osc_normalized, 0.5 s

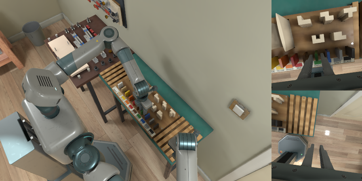R 407 -433 167, 0 0 -100, -1 -100 0, 21. L 473 -64 36, 0 0 -100, -1 -100 0, 29. Base. Camera 144 -550 1200, 28 46 -84, 80 -60 -6

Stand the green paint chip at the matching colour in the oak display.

[0.000, 0.000, 0.000, 0.000, 0.000, 0.000, 0.68, -0.140, 0.003, 0.464, 0.000, 0.000, 0.000, 0.55, 0.000, 0.000, 0.000]
